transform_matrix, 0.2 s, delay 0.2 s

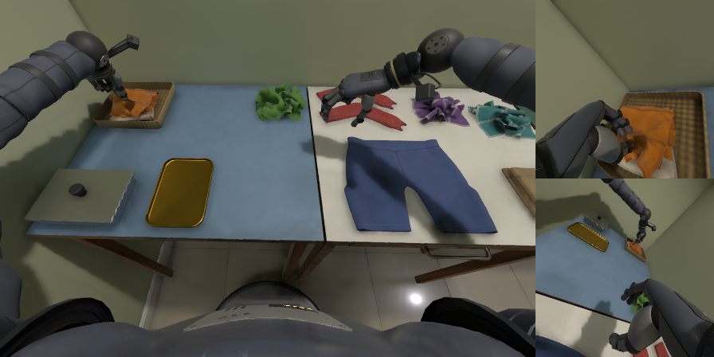R 559 -191 123, 4 13 -99, 26 96 14, 60, tips 15 9 124, 24 84 125, 7 84 126, -10 40 66, -21 39 59. L 720 461 74, 6 2 -100, -73 -68 -6, 9, tips 15 -35 124, 24 -59 125, 6 -59 125, -10 -40 66, -21 -39 59. Base. Head 0 57. Camera 120 0 516, 54 0 -84, 0 -100 0
right matrix: -0.966 0.257 0.036 0.559 0.260 0.956 0.134 -0.191 0.000 0.138 -0.990 0.123; gripper: 0.060; thumb: 0.015 0.009 0.124; index: 0.024 0.084 0.125; middle: 0.007 0.084 0.126; ring: -0.010 0.040 0.066; little: -0.021 0.039 0.059
left matrix: 0.677 -0.733 0.063 0.720 -0.735 -0.678 0.015 0.461 0.032 -0.057 -0.998 0.074; gripper: 0.009; thumb: 0.015 -0.035 0.124; index: 0.024 -0.059 0.125; middle: 0.006 -0.059 0.125; ring: -0.010 -0.040 0.066; little: -0.021 -0.039 0.059
base: 0.000 0.000 0.000
head: -0.001 1.000

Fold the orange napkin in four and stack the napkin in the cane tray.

right matrix: -0.966 0.258 0.036 0.559 0.260 0.956 0.134 -0.191 0.000 0.139 -0.990 0.123; ring: -0.010 0.041 0.066; little: -0.021 0.040 0.058
left matrix: 0.859 -0.511 0.044 0.712 -0.512 -0.859 0.012 0.462 0.032 -0.033 -0.999 0.074; gripper: 0.013; thumb: 0.015 -0.033 0.124; index: 0.023 -0.061 0.125; middle: 0.006 -0.061 0.125
